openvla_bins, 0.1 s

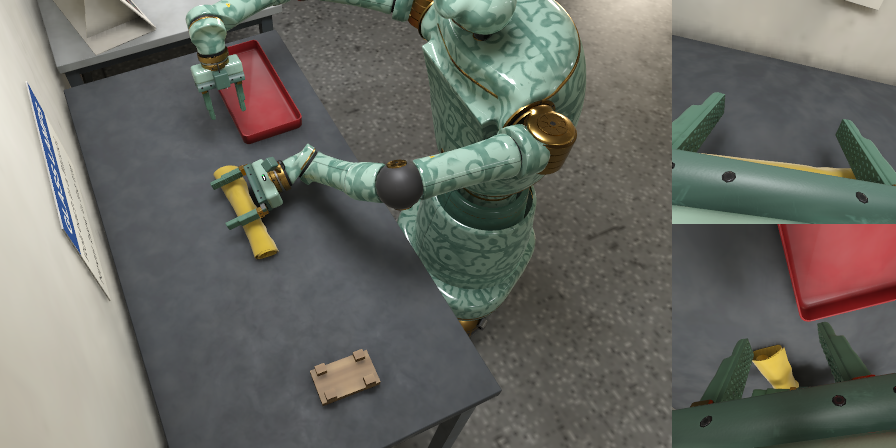R -262 -276 1454, 10 74 67, 92 -32 21, 65. L -251 -45 1359, -90 43 -4, -39 -76 52, 110. Base. Camera 1149, 0 -57 -82

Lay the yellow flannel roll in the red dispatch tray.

128 128 128 128 128 128 150 142 122 119 128 128 128 255 128 128 128
